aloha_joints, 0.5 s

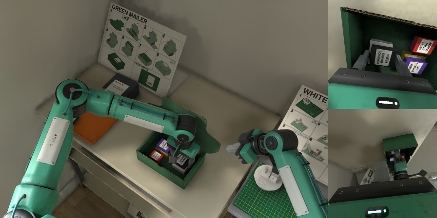R joints 84 30 -71 84 107 -75 -39, 665 -38 970, -1 63 -78, -100 0 0, 0. L joints 103 28 -111 96 100 -75 65, 600 112 835, 0 1 -100, -1 100 1, 67. Torso joints 508. Base. Camera 81 -187 1896, 50 37 -78, 59 -81 0
[1.796, 0.497, -1.935, 1.679, 1.740, -1.306, 1.130, 0.61, 1.474, 0.530, -1.244, 1.460, 1.871, -1.301, -0.675, 0.00, 0.508, 0.000, 0.000, 0.000]

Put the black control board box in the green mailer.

[1.883, 0.526, -1.887, 1.689, 1.816, -1.397, 1.105, 0.61, 1.475, 0.531, -1.244, 1.463, 1.870, -1.300, -0.674, 0.00, 0.509, 0.000, 0.000, 0.000]
